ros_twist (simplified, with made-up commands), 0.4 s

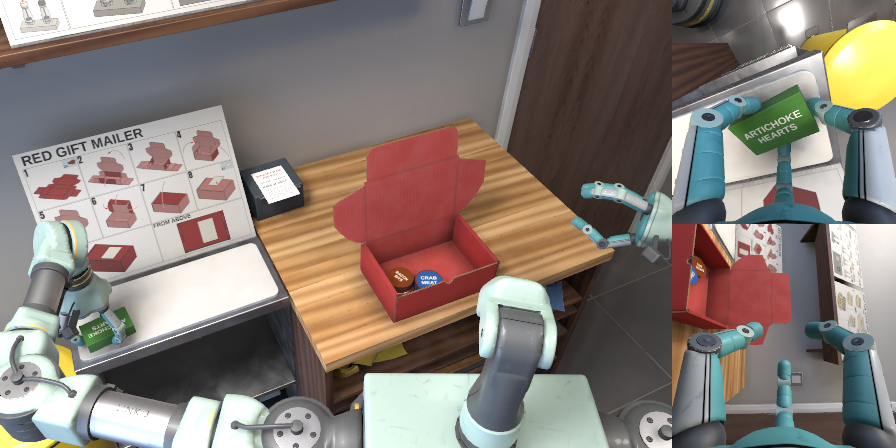R 478 -255 277, 43 90 0, 48 -22 85, 56, tips 0 -36 146, 31 18 146, -32 19 146. L 382 630 28, 0 0 -100, -57 82 0, 59, tips 0 37 146, 33 -19 146, -33 -19 146. Base. Camera -313 160 981, 72 2 -69, 1 -100 -1

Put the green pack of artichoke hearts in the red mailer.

right_twist: {linear: {x: 0.000, y: 0.000, z: 0.000}, angular: {x: 0.00, y: 0.00, z: 0.00}}
right_gripper: {position: 0.055}
right_thumb: {thumb_x: 0.000, thumb_y: 0.000, thumb_z: 0.000}
right_index: {index_x: 0.000, index_y: 0.000, index_z: 0.000}
right_middle: {middle_x: 0.000, middle_y: 0.000, middle_z: 0.000}
left_twist: {linear: {x: 0.000, y: 0.001, z: 0.110}, angular: {x: 0.00, y: 0.00, z: 0.00}}
left_gripper: {position: 0.044}
left_thumb: {thumb_x: 0.000, thumb_y: 0.000, thumb_z: 0.000}
left_index: {index_x: 0.000, index_y: 0.000, index_z: 0.000}
left_middle: {middle_x: 0.000, middle_y: 0.000, middle_z: 0.000}
cmd_vel: {linear: {x: 0.000, y: 0.000}, angular: {z: 0.000}}
